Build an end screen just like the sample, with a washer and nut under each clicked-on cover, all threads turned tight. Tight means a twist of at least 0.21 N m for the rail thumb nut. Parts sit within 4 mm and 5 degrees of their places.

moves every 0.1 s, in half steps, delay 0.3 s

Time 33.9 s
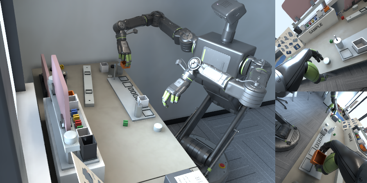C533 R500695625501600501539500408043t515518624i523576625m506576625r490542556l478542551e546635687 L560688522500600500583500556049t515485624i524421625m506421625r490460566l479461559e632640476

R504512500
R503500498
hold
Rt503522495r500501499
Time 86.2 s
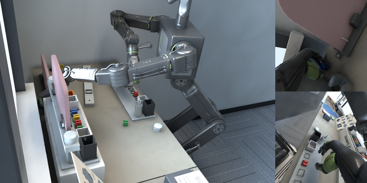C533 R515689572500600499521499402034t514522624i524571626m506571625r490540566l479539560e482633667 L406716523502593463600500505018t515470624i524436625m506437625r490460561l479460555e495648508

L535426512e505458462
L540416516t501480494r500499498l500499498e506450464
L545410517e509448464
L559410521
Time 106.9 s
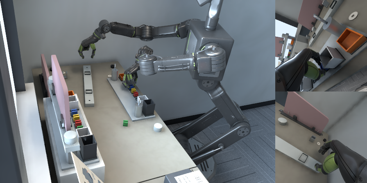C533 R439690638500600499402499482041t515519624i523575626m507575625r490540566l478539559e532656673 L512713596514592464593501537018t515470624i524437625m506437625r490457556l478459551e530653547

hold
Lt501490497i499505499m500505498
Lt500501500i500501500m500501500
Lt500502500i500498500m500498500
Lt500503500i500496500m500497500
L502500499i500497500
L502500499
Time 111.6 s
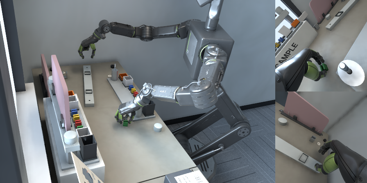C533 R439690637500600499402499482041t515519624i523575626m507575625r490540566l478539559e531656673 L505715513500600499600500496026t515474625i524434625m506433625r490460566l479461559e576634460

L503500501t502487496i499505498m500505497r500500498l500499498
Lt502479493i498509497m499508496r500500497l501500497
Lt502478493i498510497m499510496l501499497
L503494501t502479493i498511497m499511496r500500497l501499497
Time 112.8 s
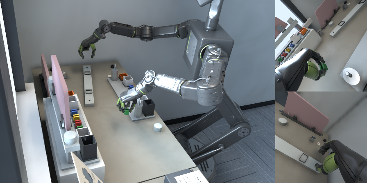C533 R439690637500600499402499482041t515519624i523575626m507575625r490540566l478539559e531656673 L507693518499600500600501499018t515470624i524437625m506437625r490460559l479460553e579628458

L539494624500472500500e362484593
L538500622500472500500e364494623
L538514619500470500500r499498499l500500499e373514643
L537532613499470498500e393530652
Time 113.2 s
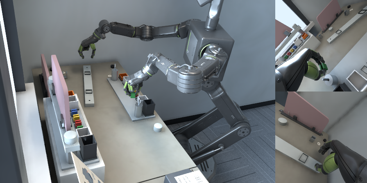C533 R439690637500600499402500482041t515519624i523575626m507575625r490540566l478539559e531656673 L514687542499600499598501518018t515470624i524437625m506437625r490458556l478458552e555623472

L530564589500480500500e427552627
L520590560500492500500e462568588
L512588528e485562541
L506568506e498544520
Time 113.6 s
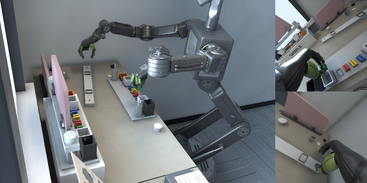C533 R439690638500600499402499482041t515519624i523575626m507575625r490540566l478539559e532656673 L521694565500600498593501537018t515470624i524437625m506437625r490457556l478458551e532629502

L503538498
hold
L502500499
hold
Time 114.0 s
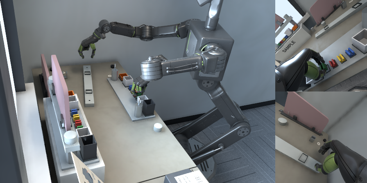C533 R439690637499600499402499482041t515519624i523575626m507575625r490540566l478539559e532656673 L523709569500600498593500537018t515470624i524437625m506437625r490457556l478458551e530638508

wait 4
L501498497
hold
hold
hold
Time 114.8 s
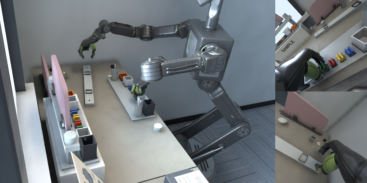C533 R439690637500600499402499482041t515519624i523575626m507575625r490540566l478539559e532656673 L522710569500600499593500537018t515470624i524437625m506437625r490457556l478458551e530639508

L503500498499498503500
L503502498
L503510498
L501516497
L502512499
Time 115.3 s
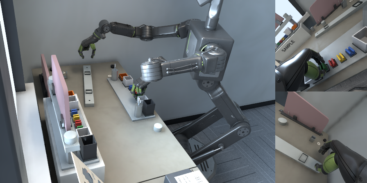C533 R439690637500600499402499482041t515519624i523575626m507575625r490540566l478539559e532656673 L523710569499600498592501538018t515470624i524437625m506437625r490457556l478458551e530639508

L502504499
hold
hold
Lt501489497i499505498m500505498
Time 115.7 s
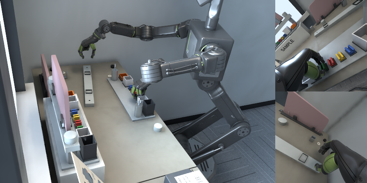C533 R439690637500600499402499482041t515519624i523575626m507575625r490540566l478539559e532656673 L522713569499600498592502538018t515470624i524437625m506437625r490457556l478458551e530641508

Lt499500500i500501500m500501500
Lt500502500i500498500m500498500
Lt500504500i500496500m500496500
Lt500506500i500493500m500493500r500501502l500501501
Lm500494500r501504504l501502505
Lt500502500r500501505l501501504
Lm500499500r500501503l501502504
R502510499t500490500i500510500m500510500 L502482499r500499504l501501504
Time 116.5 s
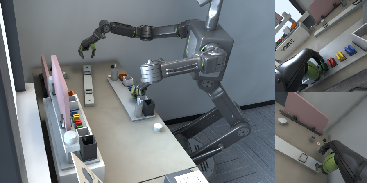C533 R439690637500600499402499482041t515519624i523575626m507575625r490540566l478539559e532656673 L523713568499600498592501538030t514476624i524431625m506431625r490457557l478459551e530641508

R504530500 L500454500i499500500l500501504
R504552500 L472440500500502500500t501511500i499489500m500489500r500499503l500499503
R502566499 L427446502500506500500t501514500i500486500m500486500r500500502l500500502e503448482
R502568499 L390464503500508500500e504456484
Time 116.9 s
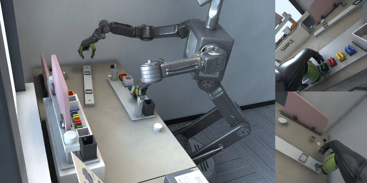C533 R439692637500600499402500482050t515514624i523579626m507580626r490540566l478539559e532658673 L523710569499600498592501538033t514477624i524429625m506429625r490459562l479461557e530639508

R502556499 L371482502500510500500t500506500i500495500r500501501e501474490
R502536499 L367496502500512500500m500499500r500501501e498490501
R503514498500498500500 L367502502503512501500e494498513
R503502498 L367504502503512501500
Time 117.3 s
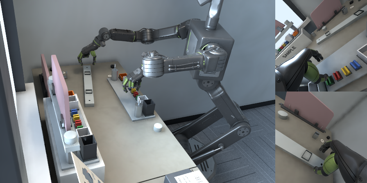C533 R439706638500600499402500482060t515509624i523584626m507584625r490540566l478539559e534663671 L505701569499600498594501534059t515490625i524416625m506416626r490459565l478461560e531630505

L367506502501512502500r500500501
L377510504501512502500
L394516502501512502500e487520549
R503496501 L419524501501508502500
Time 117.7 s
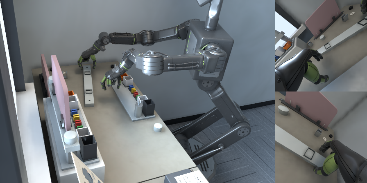C533 R439709637500600499402500481060t515509624i523584626m507584625r490540566l478539559e534664671 L479701570500600499596500526060t515491625i524416626m506416626r490460565l478461560e530630507

L447534501
L472534500
L488520500
hold
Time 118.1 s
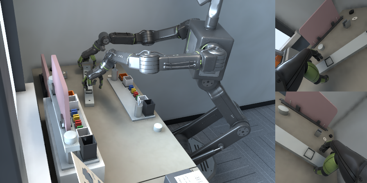C533 R439710637500600499402500481060t515509624i523584625m507584625r490540566l478539559e534663671 L454706571501600500598499519060t515491625i524416626m506416626r490460566l478461560e527636519

hold
hold
hold
R499510498501502502500e496514493 L502514499500502500500
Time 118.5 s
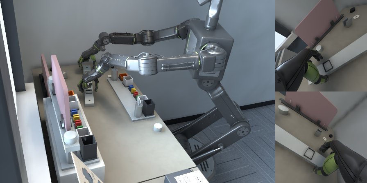C533 R439710637500600499402500481060t515509624i523584625m507584625r490540566l478539559e534663671 L452709571500600500598500519060t515491625i524416626m506416626r490460566l478461560e527638521

R499524498t500506500i500495500m500495500 L501528497t500496500i500504500m500505500
R501534497 L503536498
R499526498t500506500i500495500m500495500 L502526499t500496500i500505500m500505500
R503520501t500504500i500495500m500495500 L502520499t500496500i500505500m500505500
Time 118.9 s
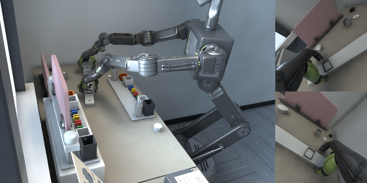C533 R439713637500600500402500482059t515510624i523583626m507584625r490540566l478539559e534666670 L452713571500600500598500518059t515490625i524416626m506417626r490460566l478461560e527641521

Rt500504500i500495500m500495500 L501506497t500496500i500505500m500505500
Ri500495500m500495500 Lt500496500i500505500m500506500
Rt499500500i500499500m500499500 Lt500496500i500505500m500502500
R503498498t501514498i500494499m499494498r500500499l500500499 Lt500495499i500503499m500503499
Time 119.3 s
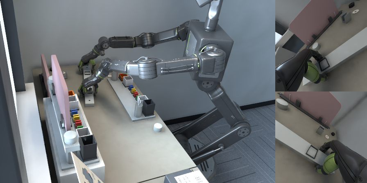C533 R438717637499600500402499482047t515516624i523578626m507578626r490540566l478539559e534667669 L451717571500600500598500518049t515486625i524422626m506423626r490460566l478461560e527644522

Rt502528494i499488498m499488496r500500497l501500497 Lt501481496i499509498m500509497r500500497l501499498
Rt503536489i498483496m499484494 Lt502468492i498515497m499515495
R502498499r500500497 L502498499t503464489i498517496m499517494r500500497l501500497
Rt503536489i498481496m500482495r500500497l501500498 Lt503464489i498519496m499519494r500500497l501500497
Rl500500498 Lr500500497
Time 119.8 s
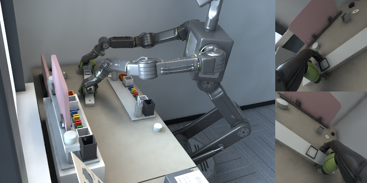C533 R439717637499600500402499482043t515518624i524575625m506576625r490540564l479539558e535667669 L452718571500600500598500518043t515483624i524425625m507425625r490459565l479461559e527644522

R502498499r500500497l500500498 Lr500500497l500500498
Rm499482494r500500497l500500498 Lr500500497l500500498
hold
Rr500501498l500501498 Lr500499497l500499498
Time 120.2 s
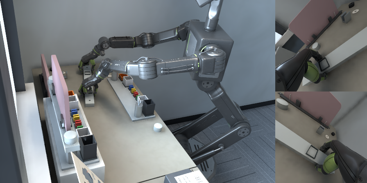C533 R439717637499600500402499482042t515519624i523575626m507575625r490540561l479540555e534667669 L451718571500600500598500518042t515483624i523426625m506426625r490460561l479461555e527644522

R503494498 L503494498
R507472496 L507474496
R516448493r499501499l500501499 L516448493r499499499l500499499
R537426480501496502500 L544430481501496502500e504450449
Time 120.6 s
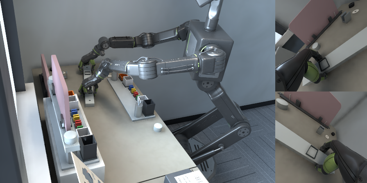C533 R439717637499600500402499482042t515518624i523575626m506575625r490540558l479540553e534667669 L451718571500600500598500518042t515483624i523426625m506426625r490459558l479460553e527644522

R559422467500494500500 L576424471500494500500
R573428459500492500500r500502499l500501499 L592428464500492500500r500499499l500499499
R578438459500490500500 L599436462500490500500
R579444457499490498500e514494527 L601444463499490498500e527462435
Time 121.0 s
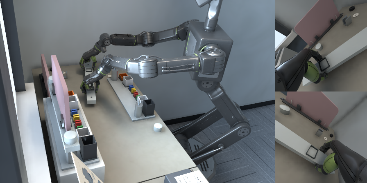C533 R444707635499600500402499480042t515518624i523575626m506575625r490541557l478541552e537666675 L458707568500600500598501519042t515483624i523426625m506426625r490458557l478459552e529635511

R578444456499490498500e508490521 L601444463501490497500e530462440
R580444455501490497500 L602444460501490497500e534464443
R583446455501490497500 L603446462499490498500e534470447
R583446455499490498500 L604448464499490498500e533472455
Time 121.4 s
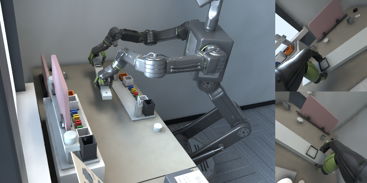C533 R458695627499600500403499475042t515518624i523575626m506575625r490543556l478542551e540666681 L476696561499600499597501525042t515483624i523426625m506426625r490457556l478458551e533629500

R579450457499490498500 L602450465499490498500e534472459
R571464463501490497500 L591464469499490498500e528484465
R556480469502492499500 L574480475499492498500e521490476
R537502480 L546502484
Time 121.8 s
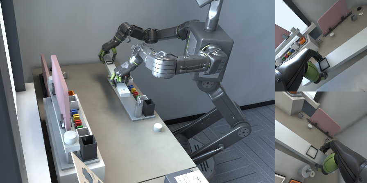C533 R477683617499600500406499467042t515518624i523575626m506575625r490543556l478542551e540664683 L501684552499600500594501533042t515483624i523426625m506426625r490457556l478458551e542620486

R522518489 L524518490
R510518494499500498500 L511518496
R505510497 L505510497
L504502500
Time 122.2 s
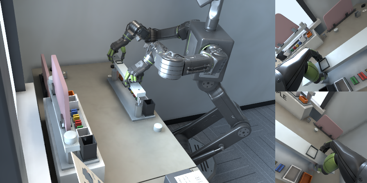C533 R488681611499600501407500463042t515518624i523575626m506575625r490543556l478542551e541665683 L514682548500600499593501537042t515483624i523426625m506426625r490457556l478458551e546620482

L504498500
R503496501
hold
hold
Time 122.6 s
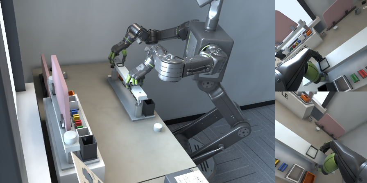C533 R488683610500600500407500463042t515518624i523575626m506575625r490543556l478542551e541666683 L515684547500600499593500537042t515483624i523426625m506426625r490457556l478458551e546621481

hold
hold
R502498503
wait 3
R501498502 L502498499
